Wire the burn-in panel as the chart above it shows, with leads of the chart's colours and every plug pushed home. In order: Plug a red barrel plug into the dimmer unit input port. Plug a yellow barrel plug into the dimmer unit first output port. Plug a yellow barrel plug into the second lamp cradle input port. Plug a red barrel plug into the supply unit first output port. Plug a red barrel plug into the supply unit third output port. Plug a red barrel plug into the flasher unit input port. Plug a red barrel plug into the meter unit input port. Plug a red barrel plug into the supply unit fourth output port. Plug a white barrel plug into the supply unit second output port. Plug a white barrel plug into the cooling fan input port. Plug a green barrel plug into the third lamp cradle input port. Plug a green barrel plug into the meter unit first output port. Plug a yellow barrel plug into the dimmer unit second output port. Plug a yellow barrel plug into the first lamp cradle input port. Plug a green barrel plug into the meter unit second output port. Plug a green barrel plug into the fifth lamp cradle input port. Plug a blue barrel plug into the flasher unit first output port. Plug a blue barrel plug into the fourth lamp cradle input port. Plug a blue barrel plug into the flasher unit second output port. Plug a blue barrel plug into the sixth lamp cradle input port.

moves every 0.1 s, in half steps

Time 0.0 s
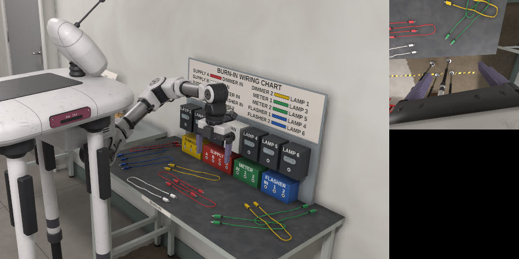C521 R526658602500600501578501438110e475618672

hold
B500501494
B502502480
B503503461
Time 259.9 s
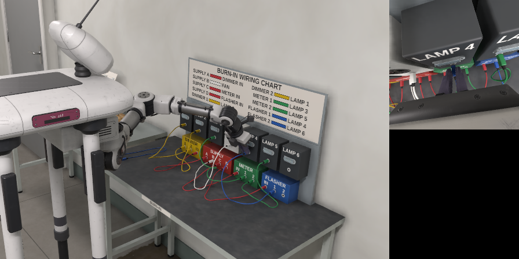C521 R569690692542582538566500425010e457639692

R526500519e511500496
Re506504500
R514500509
R509500505
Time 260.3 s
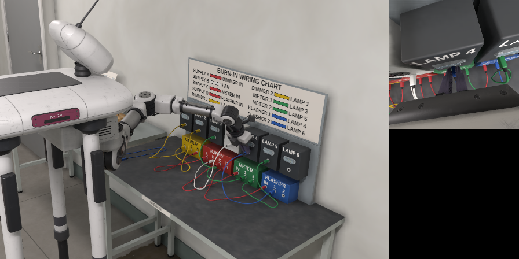C521 R569690692542583537566501425010e458639691

R507500504
hold
hold
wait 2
R502502501500500500500
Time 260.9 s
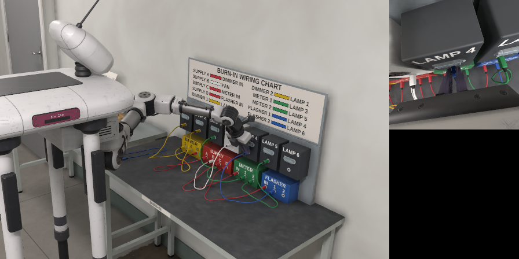C521 R569690692542582538566501425010e458639692

hold
hold
hold
R500500500
hold
hold
hold
R500500500500500500518
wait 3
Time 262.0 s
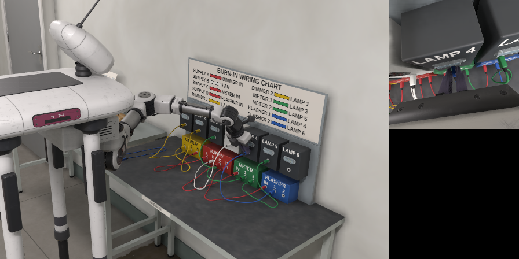C521 R569690692542582538566501425010e458639692

hold
hold
hold
R492490494500500497500
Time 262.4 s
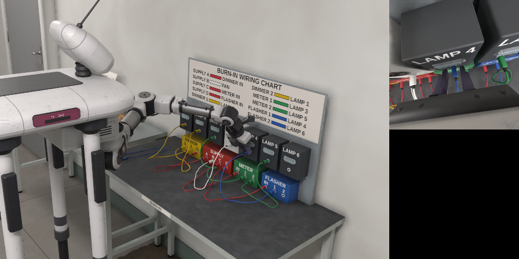C521 R569690692542582538566501425028e458639692

R478476479501500496500
R455472460
R433478440e452472504
R410494442500494500500e441472505
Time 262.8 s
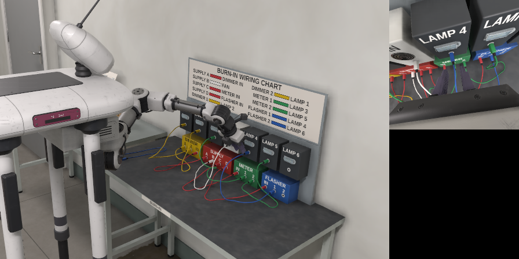C521 R559686683544581539566500425028e451636693

R391508455500484500500e434476504
R385518500499468502500e432486506
R386522551499452502500e433520514
R391520586499440502500e435532515
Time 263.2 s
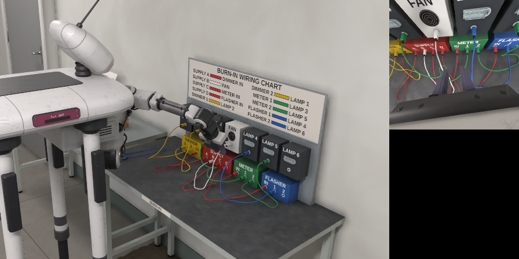C521 R537689686534581548582499443028e437634694

R389522595499436502500e435522508
R384520593500436503500e438504500
R383520589502434501500e436502498
R379520584502434501500e440506497
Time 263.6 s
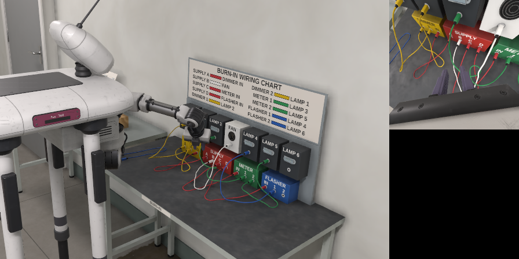C521 R514693703510581557599499484028e424637695

R378520580500432500500e442494491
R374520574500432500500e441486487
R374520569500430500500e446490486
R372522562500430503500e449502489
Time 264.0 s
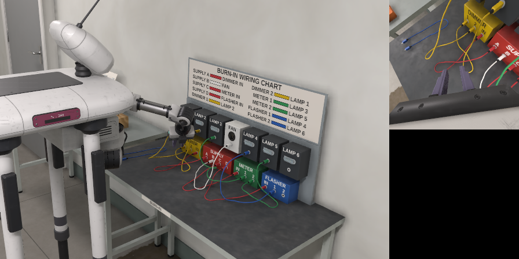C521 R489697718482582555595499531028e412636693

R372522559500428503500e451508490
R374522553500426500500e452514491
R378522546500426500500e457510489
R383522540500426500500e465502489
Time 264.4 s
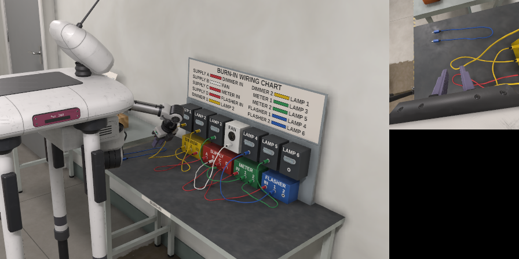C521 R463702728458582539567500574028e402638691

R388522536500428503500e471498488
R394520533500428503500e481488489
R402522530500428500500e484494491
R409520528500426500500e488500495
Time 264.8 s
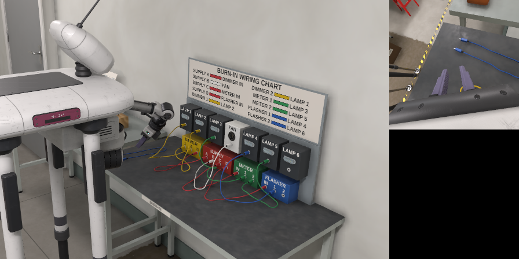C521 R442706734444582513523500597028e397637688

R416522526500426500500e496502499
R423520526502428501500e503504503
R430518527502428501500e507502504
R450528531500436500500e521514512
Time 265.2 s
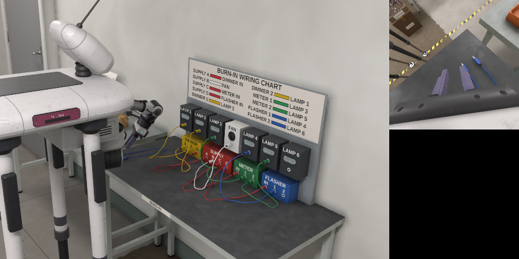C521 R427710739444581483472500596028e397638689

R478544539500450500500e537528521
R503554537500468500500e551534527
R517546530e547526522
R517528520
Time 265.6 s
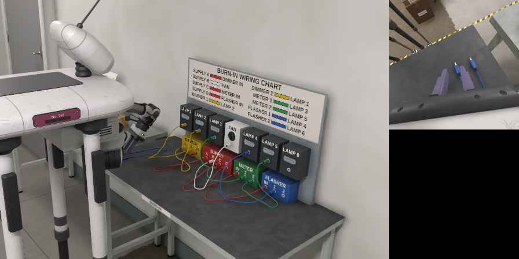C521 R427719746449581472453501588028e406643693

R508512509
hold
hold
hold
R491516498
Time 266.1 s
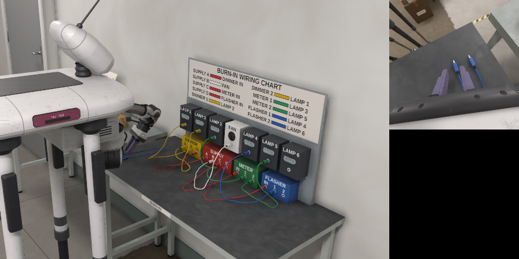C521 R428720747448581473454500589028e407644694

R481532497
R483540496502500501500
R491530498
R497522497
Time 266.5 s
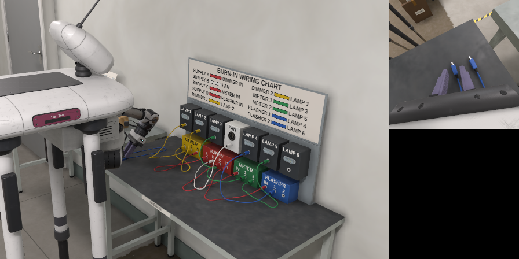C521 R425727746448581474454499589028e405647694

R497514500
R500508500
hold
hold
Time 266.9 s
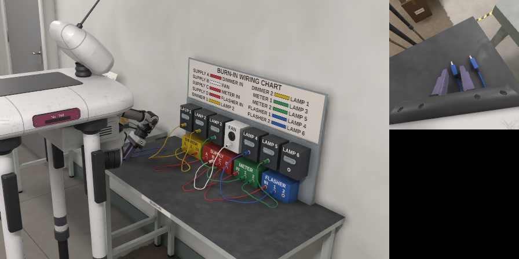C521 R425729746448581474454499589028e405648694

hold
R499500502500500500472
hold
R500500500
hold
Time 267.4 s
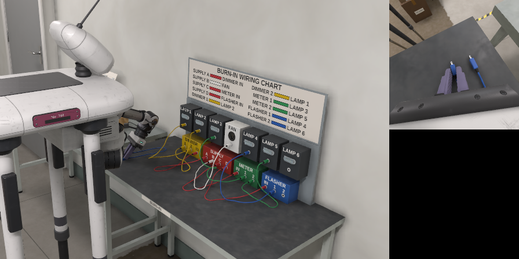C521 R425729746448581474454499589010e405648694

hold
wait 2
Re496506499
Re488516498
R500500500500502500500e483528499
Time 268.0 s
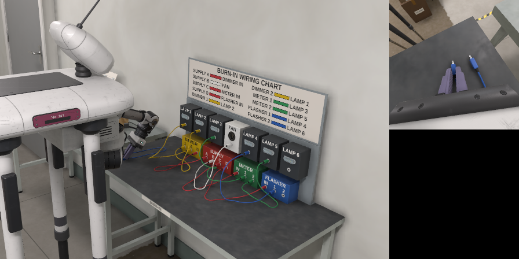C521 R425728746448581474454499589010e405650694

R505494504498510499500e487516497
R511488509498522499500
R520476517500540500500
R527466520500552500500
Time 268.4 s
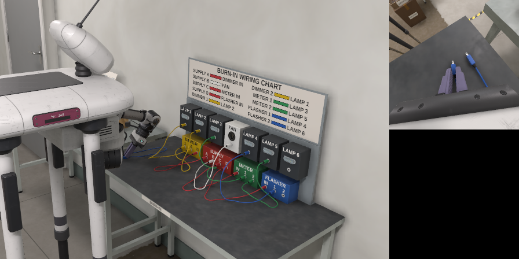C521 R427726748445582481468500595010e403651694

R528442516500562500500
R526420506500566500500e480428478
R519398493500566500500e462418465
R514384480500562500500e449420455
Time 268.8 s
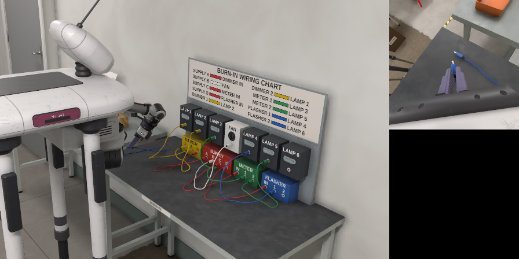C521 R432711749442581507512500599010e400638690

R509376474500560500500
R510374469500558500500e436454449
R510372469497558500500e431484455
R507374470497558500500e431500458
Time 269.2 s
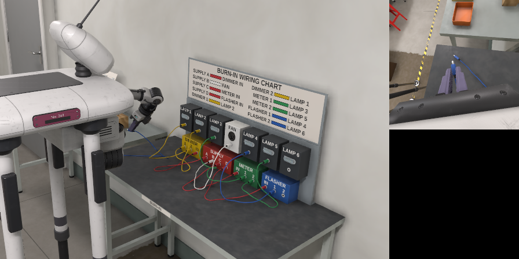C521 R434686744451582530552499586010e387628680

R506372471502558504500e442490457
R509372471508558506500e450492457
R513370472512556510500e457492461
R513370475517554511500e463494463
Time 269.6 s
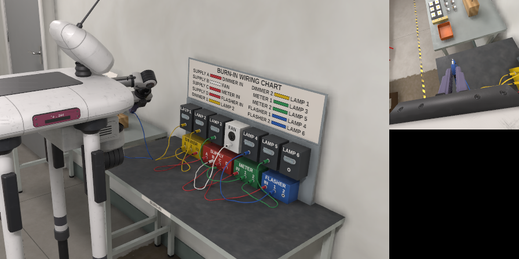C521 R436660738464578552582499558010e376626671

R518370476519552511500e469494469
R519368477521550510500e475494471
R522368477523548507500e479496475
R524368478525548505500e481502482
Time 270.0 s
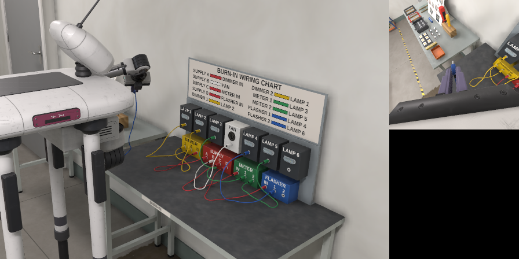C521 R440633733481566572597500526010e371625665

R525368479524548502500e485504487
R525366479524548502500e488504490
R524366478524548499500
R524366478524548497500
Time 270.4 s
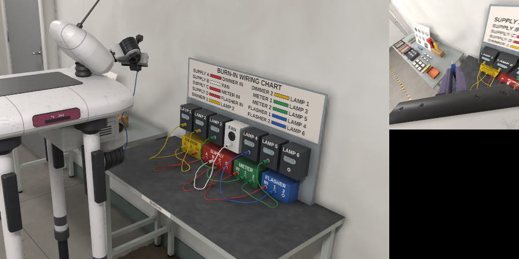C521 R446606728506553585600500492010e369625663

R521376481519546496500
R520390483514540496500
R516414487508532496500
R513438490503522497500
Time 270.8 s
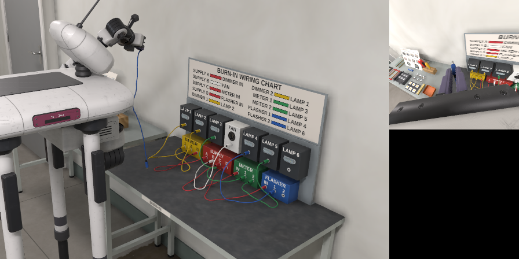C521 R449584724531544584594500465010e372625666

R508468496501512498500
R504488498
hold
hold
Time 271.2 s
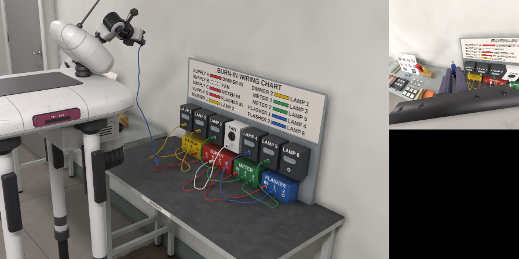C521 R450579723536543583592500460010e373624667

R499500502
hold
hold
hold
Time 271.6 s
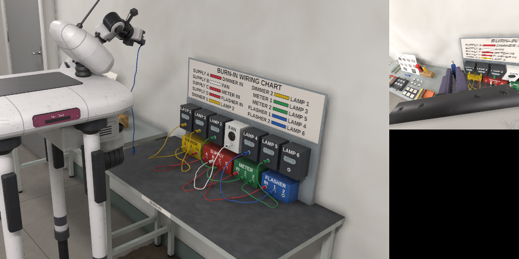C521 R450579724536543583592500460010e373624667

hold
hold
hold
hold
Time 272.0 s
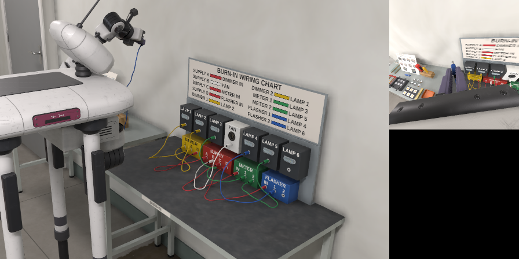C521 R450579724536543583592500460010e373624667

hold
hold
hold
hold
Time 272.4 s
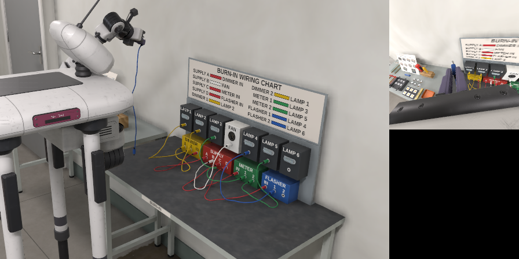C521 R450579724536543583592500460010e373624667

hold
hold
hold
hold
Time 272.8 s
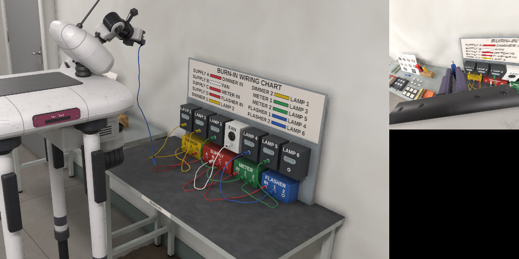C521 R450579724536543583592500460010e373624667

hold
hold
hold
hold
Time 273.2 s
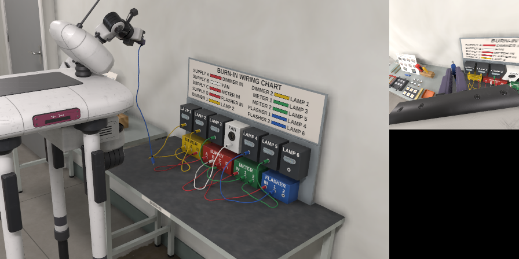C521 R450579724536543583592500460010e373624667

hold
hold
hold
hold
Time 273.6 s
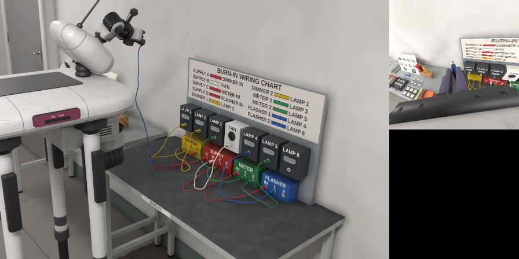C521 R450579724536543583592500460010e373624667

hold
hold
hold
hold
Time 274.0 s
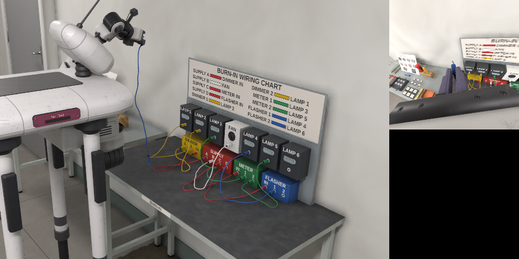C521 R450579724536543583592500460010e373624667

hold
hold
hold
hold
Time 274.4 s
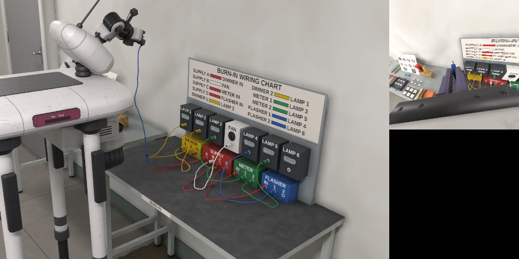C521 R450579724536543583592500460010e373624667

hold
hold
hold
hold
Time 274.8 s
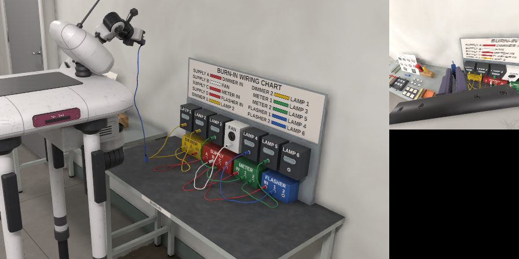C521 R450579724536543583592500460010e373624667

hold
hold
hold
hold
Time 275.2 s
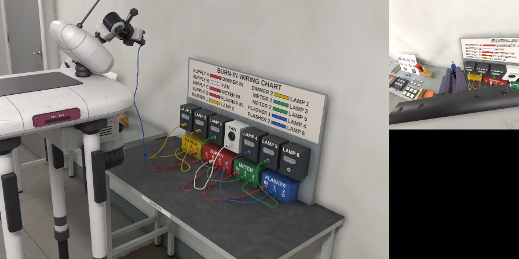C521 R450579724536543583592500460010e373624667

hold
hold
R523500482497508500500
R545500465497514500500e513490506
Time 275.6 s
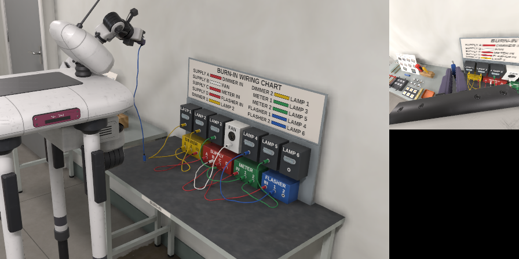C521 R451580723537543582591500459010e374624667

R558500452499516502500e516488509
R558500452500516500500e516490509
R557498454500518500500e521490512
R558500452500518500500e534500528
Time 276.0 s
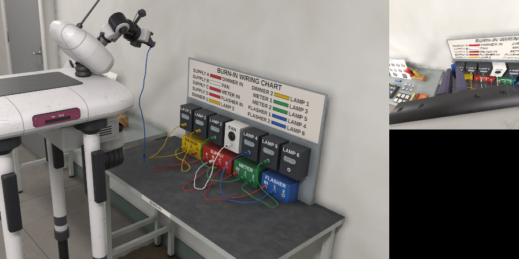C521 R463580714546544577586500449010e377622669

R568498445500522500500e549504541
R580500434500524500500
R593500421500528500500
R603500409500532500500e576490540
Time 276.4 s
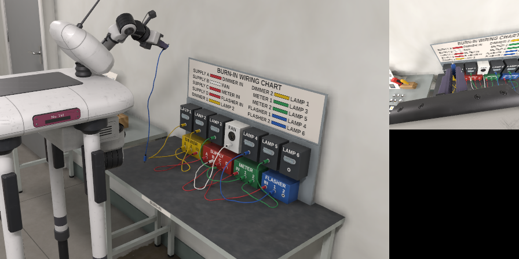C521 R479579701558544569576500435010e387621676

R610500404500534500500e587490542
R611500403498534499500e584484531
R606500399500536500500e574480518
R603502396500540500500e574482515
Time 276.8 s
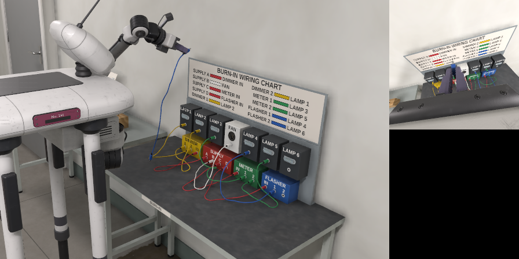C521 R501579681573544553559500419010e403618682

R602508392500544500500e577492518
R599514390498548499500e580500520
R594516386500552497500e583508520
R590518385500552497500e585510517
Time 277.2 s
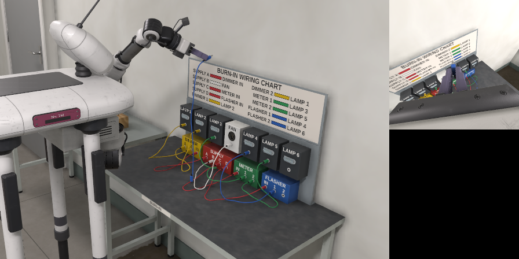C521 R521582659586544527531500405010e419616686

R584532388500544500500e604522520
R578550393499532502500e605526515
R567576405499514507500e604524507
R557596420500498513500e602520497
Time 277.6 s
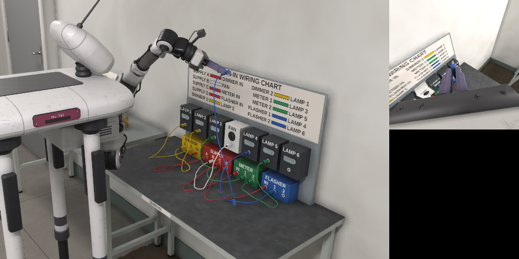C521 R537591638589545507508499400010e439620688

R549606429499488517500e601510486
R547610432497484519500e605512478
R544612432496482520500e595502471
R544614432496482520500
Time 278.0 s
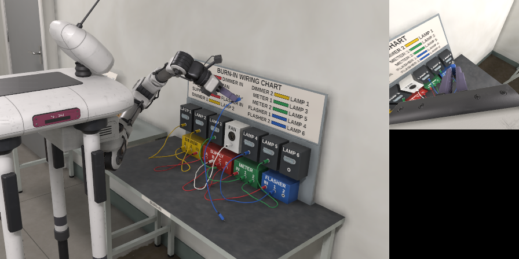C521 R547613624581556514518499402010e460623685

R544612435496482520500e581490456
R541612435496482520500e597514454
R542616441495482522500
R540622453492482522500
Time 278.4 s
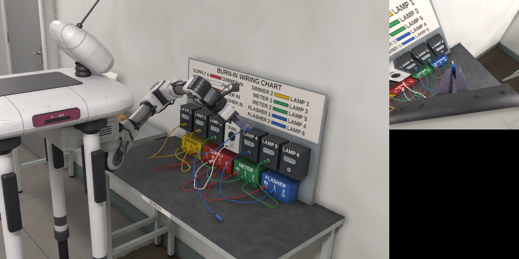C521 R556636611570568522531500405010e478624676

R531628482492482522500
R522634508492482522500e534548497
R519636527492482519500e514540509
R515634531491482516500e505536512
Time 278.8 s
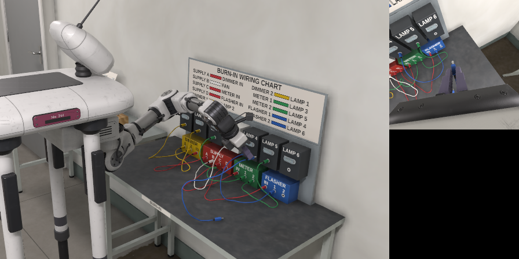C521 R561663611556579526543500410010e486632673

R514632536495482509500e506546515
R516632537497482503500e510558513
R528628542500482500500e512560510
R541620548500482500500e513558506
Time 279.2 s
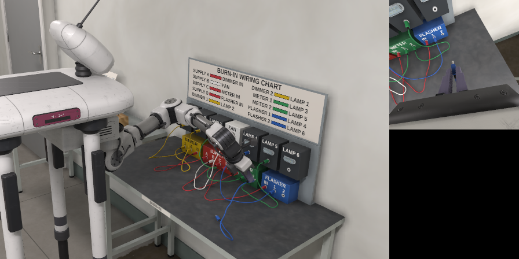C521 R565690618549581531554499416010e488642676

R556608558500484500500e514566502
R568598565500484500500e517574499
R578588571500486500500e518568494
R583580572500488500500e515548492
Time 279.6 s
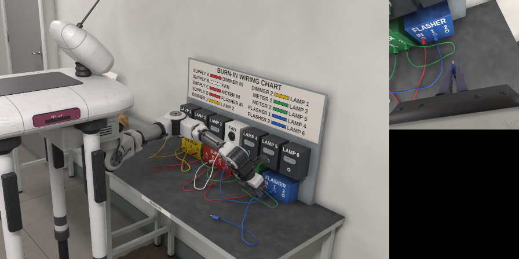C521 R578710631544582536563500423010e491655676

R580562570498492499500e516536487
R574542565e515530489
R560520553e509518492
R544512537501500498500e511508491
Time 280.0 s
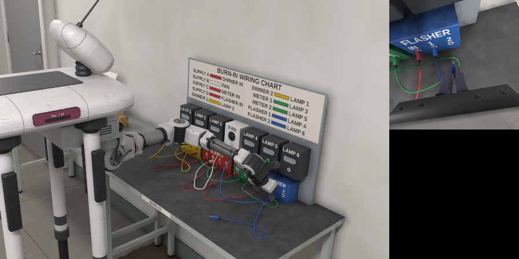C521 R592721644543582538566500425010e494662673

R524504521
hold
hold
hold
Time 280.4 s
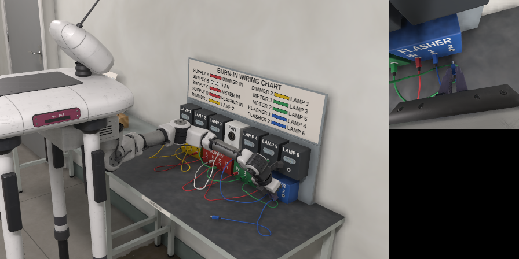C521 R595721647543582538566500425010e495662672

hold
R515500507
R528500513
R530502517
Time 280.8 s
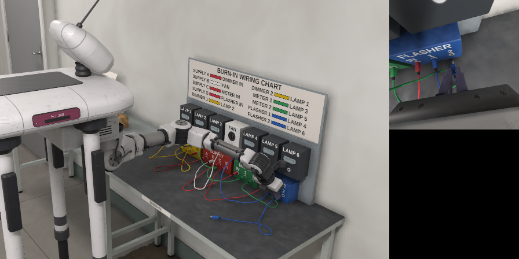C521 R598721648543582538567500425010e496662671

R523502517
R520500517
R521498518
R523500519
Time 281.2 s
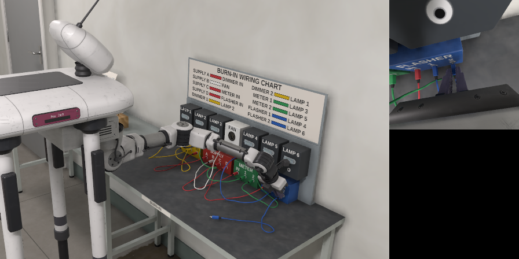C521 R602721651542582538567500425010e497663670

R526500522e506496492
R523500519
hold
R512500510
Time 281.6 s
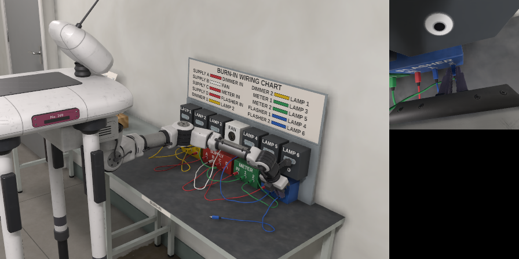C521 R603721652541583537567501425010e498663668

R508500506
hold
hold
R500500500500500500500
